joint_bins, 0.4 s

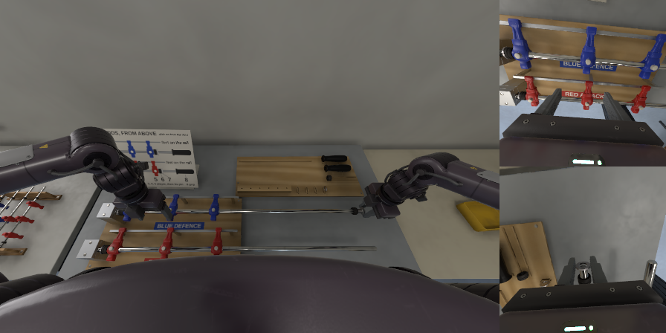R joints 90 86 -119 106 -62 -8 19, 347 -435 83, 0 0 -100, -100 0 0, 27. L joints 107 76 -123 130 -80 -1 -38, 298 302 170, -15 -1 -99, 0 -100 1, 80. Torso joints 820. Base. Head 0 56. Camera 125 0 711, 56 0 -83, 0 -100 0

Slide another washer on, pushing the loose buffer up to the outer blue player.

126 123 130 136 127 124 140 40 128 128 128 128 128 128 128 186 128 128 128 128 128 128
